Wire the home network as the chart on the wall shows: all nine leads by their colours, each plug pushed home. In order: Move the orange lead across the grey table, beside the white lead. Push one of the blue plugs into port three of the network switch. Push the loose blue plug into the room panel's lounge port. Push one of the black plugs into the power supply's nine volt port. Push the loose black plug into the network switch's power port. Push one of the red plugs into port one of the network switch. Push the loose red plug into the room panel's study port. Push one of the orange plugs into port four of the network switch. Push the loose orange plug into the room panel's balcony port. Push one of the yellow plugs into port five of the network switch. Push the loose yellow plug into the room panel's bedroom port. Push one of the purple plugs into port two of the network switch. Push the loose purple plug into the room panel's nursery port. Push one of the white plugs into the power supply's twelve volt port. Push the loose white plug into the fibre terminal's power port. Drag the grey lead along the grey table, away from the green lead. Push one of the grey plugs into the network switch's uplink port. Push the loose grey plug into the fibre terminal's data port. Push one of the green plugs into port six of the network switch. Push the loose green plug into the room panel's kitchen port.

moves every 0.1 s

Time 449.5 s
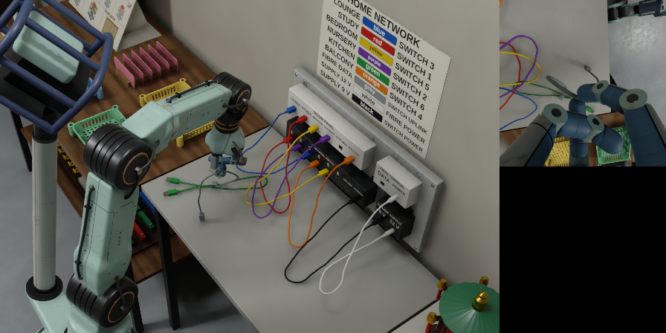C544 R481802553490600501401490504015t500528602i508498641m492498641e435725487

R519528472499495498500
R518530474499496498500
R517532475500497498500
R516532476500498498500
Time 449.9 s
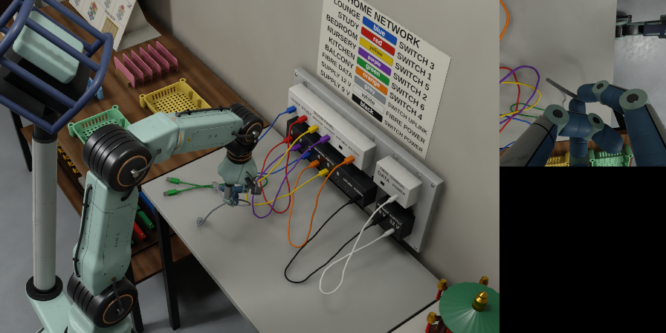C544 R489816542492600500400492499014t500528602i508498641m492498641e435725486

R515533476499498498500
R515534476499499498500
R515535477500500498500
R515534477500500498500
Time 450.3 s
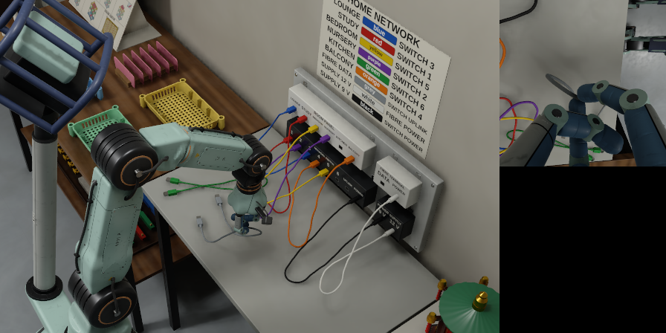C544 R496831532494600500400494498015t500528602i508498641m492498641e438726488

R515534477500500497500
R515534477500500496500
R515534477500500496500
R514535478500500496500
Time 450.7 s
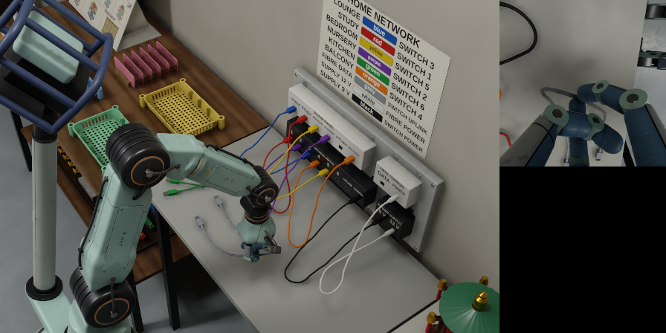C544 R503846522499600500400499498014t500528602i508498641m492498641e444728490

R513535480500500495500
R511533483500500494500
R508526487500500494500
R504519492500500495500
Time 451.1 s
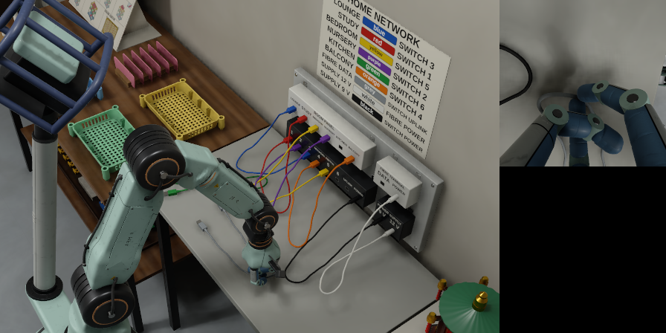C544 R507859515507600500400507498015t500528602i508498641m492498641e451731493

R502510496
hold
R500500500
hold
Ri503508505m497509505
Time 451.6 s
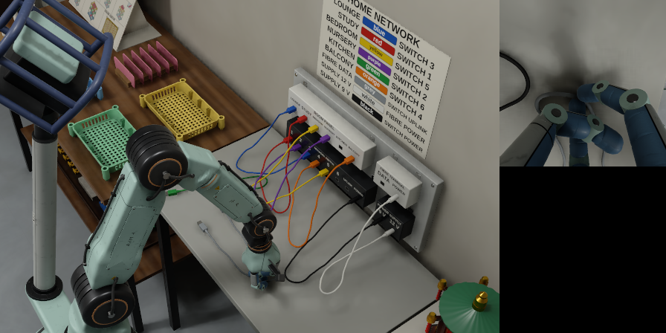C544 R508861515508600500400508498015t500528602i508498641m492498641e453731493

Ri510513506m490513506
Ri510512505
hold
hold
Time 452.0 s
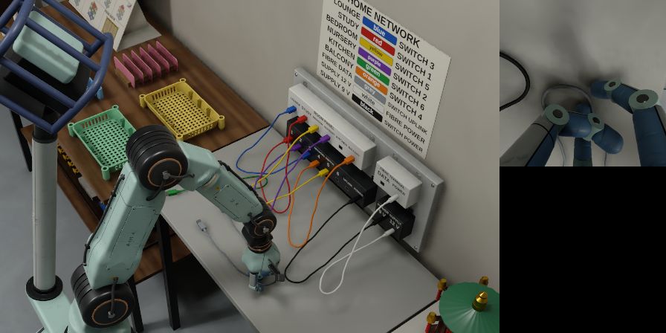C544 R508861515508600500400508498028t500528602i516509646m484509646e453731493

hold
hold
hold
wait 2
R500488501
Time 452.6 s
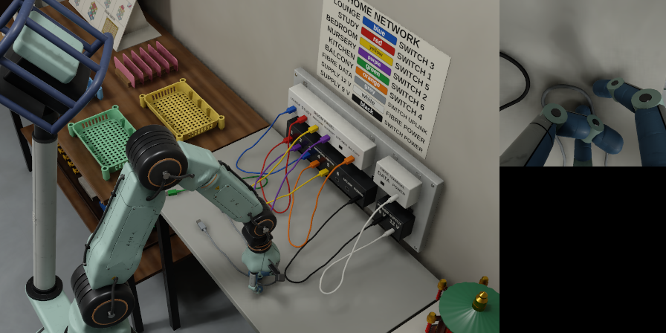C544 R508861515508600500400508498031t500528602i518510647m482511647e453731493

R499476503
R496464510500502500500
R493457518499505502500
R490453526500510505500
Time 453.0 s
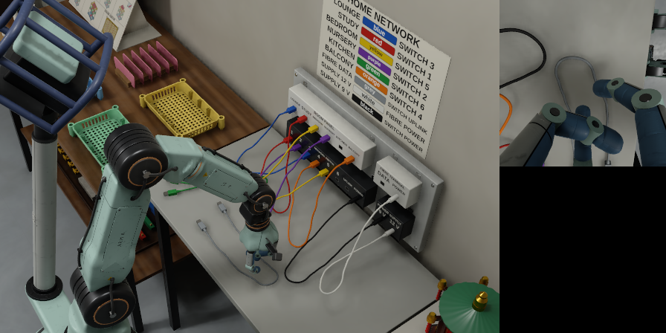C544 R505844520507600499400507503031t500529602i518510647m482511647e443727489

R488453533501515508500
R486453538501520510500
R485457540502523512500
R484468541504524513500
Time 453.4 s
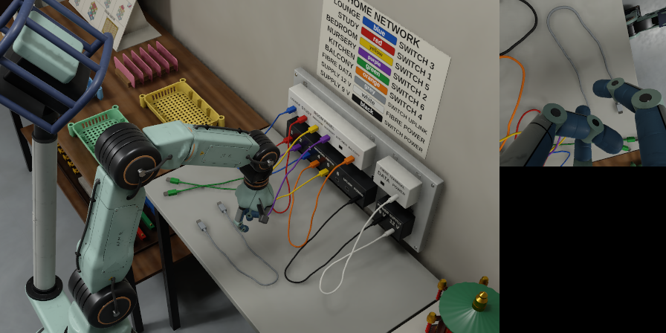C544 R498824537492600502406492533031t500528602i518510647m482511647e440726489

R482478543506526513500
R481488543507527513500
R481497542508527512500
R481512541509526511500
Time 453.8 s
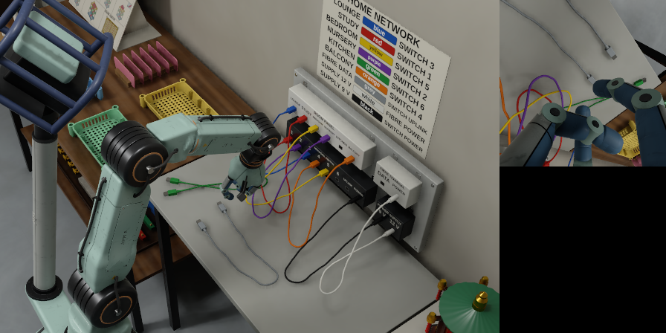C544 R490820555479596518428472564031t500528602i518510647m482511647e442727492

R481526541510526510500
R482540538510523508500
R485548532509518505500
R488549525506514504500
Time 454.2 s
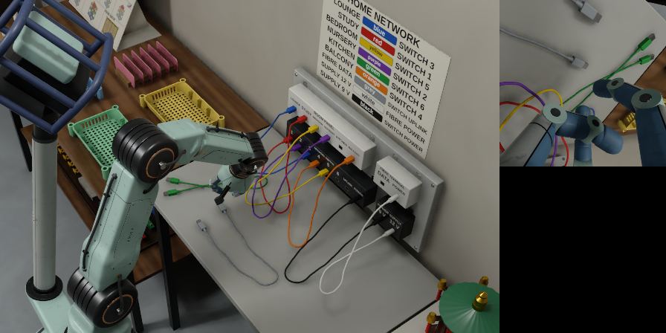C544 R482837572477590537454457577031t500528602i518511647m482511647e447730497

R491543519504509502500
R495534511503505501500
R497525505
R499513502
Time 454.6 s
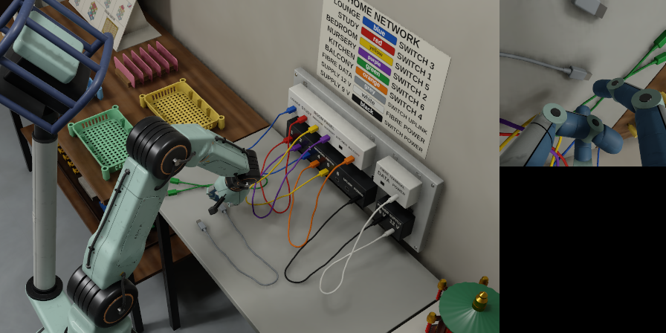C544 R481850576478588541460453579031t500528602i518510647m482511647e452735504

R499505500
hold
hold
R501507500500499499500
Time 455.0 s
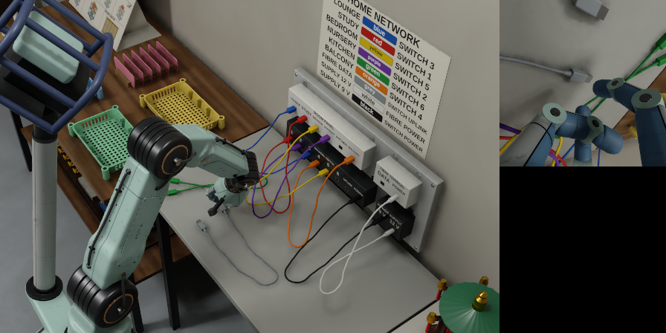C544 R480850576478588541460453579031t500529602i518511647m482511647e453735504

R501515500
R501521500
R501523499
R500519499
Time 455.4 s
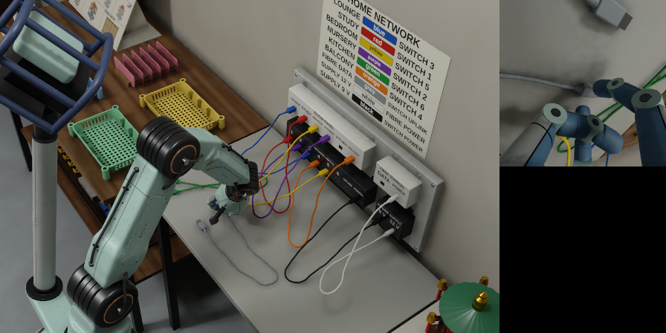C544 R481859576478589541459454578031t500528602i518510647m482511647e456738508

R500513500
R500507500
hold
hold
hold
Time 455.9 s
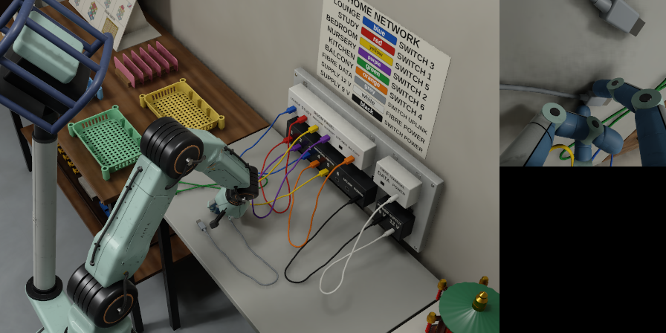C544 R481862576478589541459454578031t500528602i518510647m482511647e458740510

Ri492495500m508495500
Ri480489490m520488490
Ri480489489m521488488
Ri478488486m521487486
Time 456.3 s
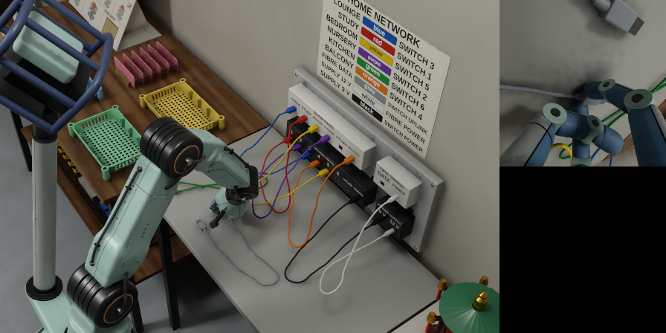C544 R481862576478589541459454578021t500528602i513503645m487505645e458740510

Ri477493485m522491485
Ri475496485m524494485
Rm525496485
Ri477499486
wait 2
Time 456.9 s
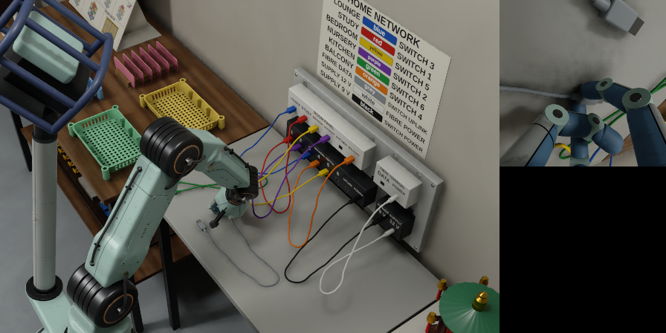C544 R481862576478589541459454578020t500528602i512500643m487502644e458740510

R499490496
R499478491499501499500
R501467485499505499500
R505461481498508499500
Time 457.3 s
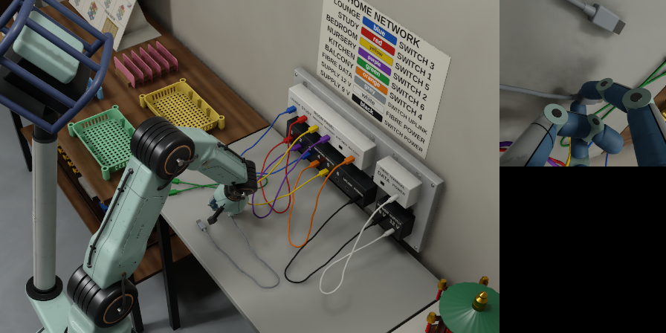C544 R481853572481589541461455580020t500528602i512500643m487501644e453735504

R510459477498513499500
R516459476498519499500
R523462476498523500500
R528467479498526500500
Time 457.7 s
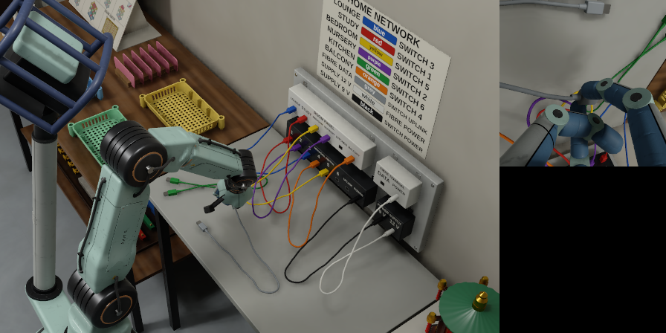C544 R488836562493590542483457589020t500528602i512500643m487502644e441727491

R534474484499528500500
R539481490500528500500
R545489500501527500500
R547498509501524499500
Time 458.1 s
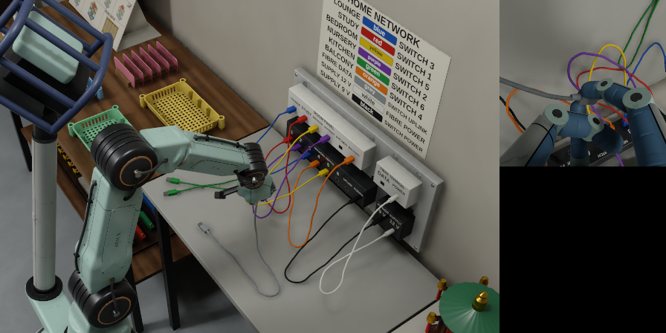C544 R505827558510590542521457588020t500528602i512500643m487501644e439726488

R546505516501519499500
R545510520502516499500
R544513522503514498500
R543515522502513497500
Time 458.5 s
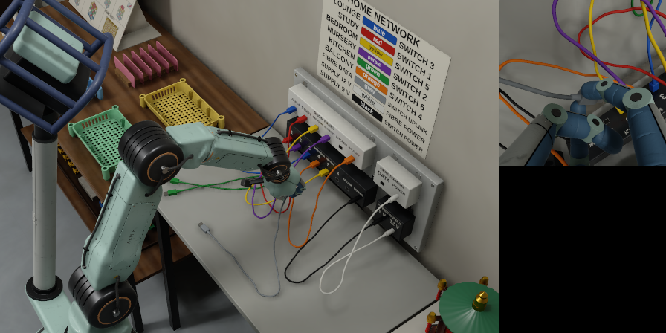C544 R525830565521589540542455579020t500528602i512500643m487502644e451732497

R543515517501517497500
R544514512501522498500
R540511506500524498500
R536509503500524498500
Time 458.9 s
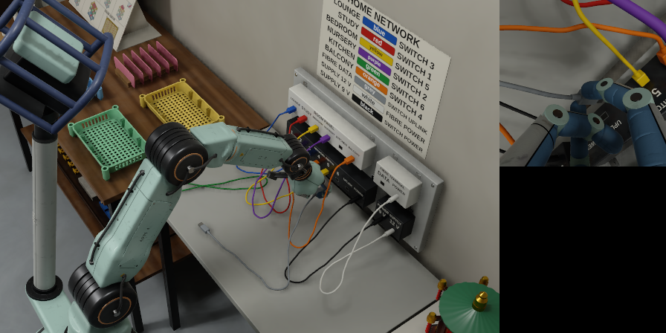C544 R543835570533588533560453565020t500528602i512500643m487501644e462740505

R528506502500519498500
R521504502500513499500
R512502501500507499500
hold
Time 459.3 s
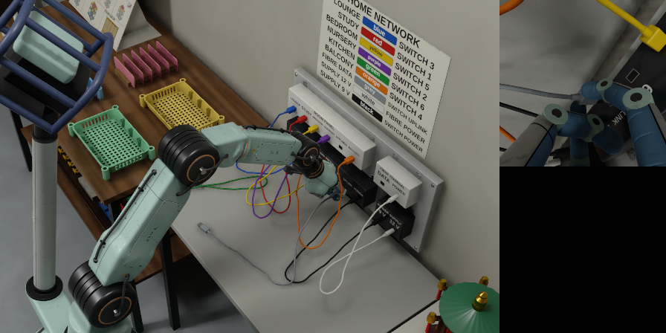C544 R554837570541588524574452548020t500528602i512500643m487502644e466745509

hold
hold
hold
R501500502500501500500
